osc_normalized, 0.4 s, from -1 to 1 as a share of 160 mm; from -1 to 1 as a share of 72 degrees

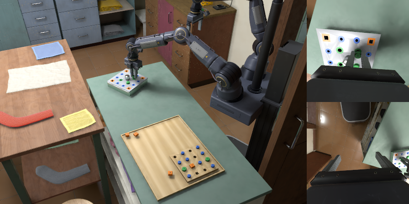R 446 -1 309, 0 0 -100, 0 100 0, 110. L 634 364 70, 0 0 -100, -100 -10 0, 20. Base. Camera -536 1451 1157, 52 -57 -64, -74 -67 -1

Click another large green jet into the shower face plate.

[-0.003, -0.003, 0.001, 0.000, 0.000, 0.000, -1.00, 0.000, -0.010, -0.097, 0.000, 0.000, 0.000, 1.00, 0.000, 0.000, 0.000]
